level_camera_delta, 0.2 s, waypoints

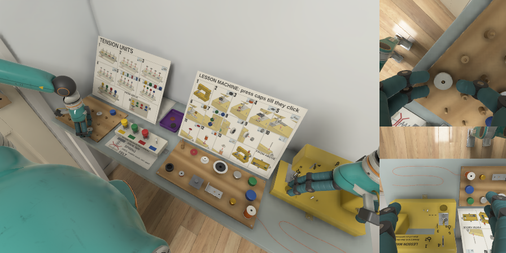R 339 411 142, 0 100 0, -90 0 44, 126, tips 0 -75 146, 12 74 147, -12 74 147. L -414 642 518, 1 100 -1, -18 1 98, 36, tips 0 27 130, 12 -26 131, -12 -26 131. Base. Camera 656, 4 75 66, 100 -6 0

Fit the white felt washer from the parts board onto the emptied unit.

R500500500 L500506500499500500499t500500500i500500500m500500500 B500500500
